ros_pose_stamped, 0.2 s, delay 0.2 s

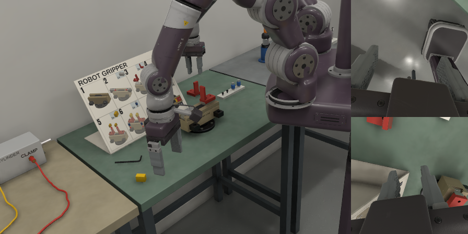R 539 -256 156, -1 0 -100, -100 -7 1, 36. L 323 433 207, 0 0 -100, 0 -100 0, 94. Base. Camera -99 1131 764, 42 -77 -47, -90 -42 -12
right_pose: {position: {x: 0.5394, y: -0.2563, z: 0.1563}, orientation: {x: 0.732, y: -0.682, z: -0.004, w: 0.002}}
right_gripper: {position: 0.0358}
left_pose: {position: {x: 0.3226, y: 0.4332, z: 0.2069}, orientation: {x: 1.000, y: 0.000, z: -0.001, w: 0.001}}
left_gripper: {position: 0.0940}
base: {forward: 0.0000, left: 0.0000, turn_left: 0.000}

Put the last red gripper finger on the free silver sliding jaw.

right_pose: {position: {x: 0.5765, y: -0.3167, z: 0.1144}, orientation: {x: 0.563, y: -0.826, z: 0.004, w: -0.002}}
left_pose: {position: {x: 0.3228, y: 0.4326, z: 0.2071}, orientation: {x: 1.000, y: 0.000, z: -0.001, w: 0.000}}
base: {forward: 0.0000, left: -0.0001, turn_left: 0.000}
